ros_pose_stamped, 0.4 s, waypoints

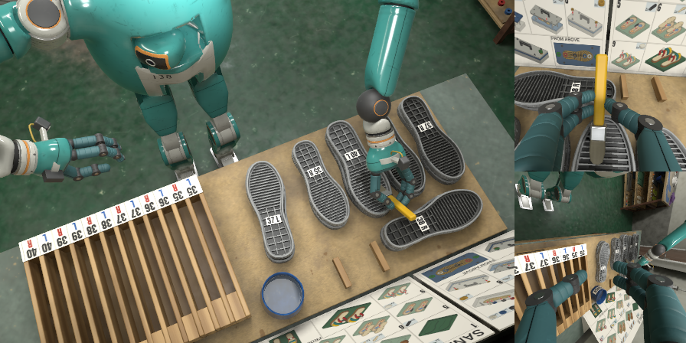R 397 -204 307, 1 71 -70, -1 70 71, 36, tips 0 -27 146, 12 26 147, -12 26 147. L 651 346 113, 76 0 -65, 1 -100 1, 10, tips 0 13 145, 12 -14 146, -12 -14 146. Base. Camera 842 -56 1118, -35 13 -93, 38 92 -2
right_pose: {position: {x: 0.3968, y: -0.2036, z: 0.3066}, orientation: {x: -0.002, y: 0.923, z: 0.385, w: 0.004}}
right_gripper: {position: 0.0362}
right_thumb: {thumb_x: 0.0000, thumb_y: -0.0273, thumb_z: 0.1458}
right_index: {index_x: 0.0115, index_y: 0.0260, index_z: 0.1468}
right_middle: {middle_x: -0.0115, middle_y: 0.0260, middle_z: 0.1468}
left_pose: {position: {x: 0.6506, y: 0.3464, z: 0.1133}, orientation: {x: 0.909, y: 0.006, z: 0.417, w: 0.004}}
left_gripper: {position: 0.0099}
left_thumb: {thumb_x: 0.0000, thumb_y: 0.0129, thumb_z: 0.1451}
left_index: {index_x: 0.0115, index_y: -0.0142, index_z: 0.1462}
left_middle: {middle_x: -0.0115, middle_y: -0.0140, middle_z: 0.1456}
base: {forward: 0.0000, left: 0.0000, turn_left: 0.000}

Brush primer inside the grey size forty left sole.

right_pose: {position: {x: 0.3968, y: -0.2036, z: 0.3067}, orientation: {x: -0.002, y: 0.923, z: 0.385, w: 0.004}}
right_gripper: {position: 0.0358}
right_index: {index_x: 0.0115, index_y: 0.0257, index_z: 0.1470}
right_middle: {middle_x: -0.0115, middle_y: 0.0257, middle_z: 0.1470}
left_pose: {position: {x: 0.6565, y: 0.3436, z: 0.1305}, orientation: {x: 0.908, y: 0.006, z: 0.420, w: 0.003}}
left_gripper: {position: 0.0000}
left_thumb: {thumb_x: 0.0000, thumb_y: -0.0096, thumb_z: 0.1335}
left_index: {index_x: 0.0115, index_y: 0.0060, index_z: 0.1370}
left_middle: {middle_x: -0.0115, middle_y: 0.0038, middle_z: 0.1386}
base: {forward: 0.0002, left: 0.0001, turn_left: 0.000}
